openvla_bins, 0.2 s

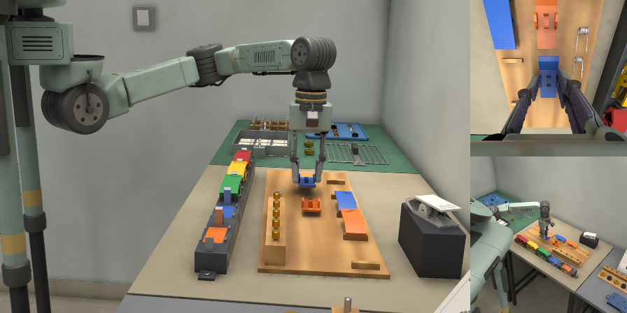R 151 34 1081, -2 97 23, -100 -4 8, 34. Base. Camera 350, 1 -97 -25

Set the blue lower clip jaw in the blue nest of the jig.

110 116 103 128 128 128 0 128 128 128
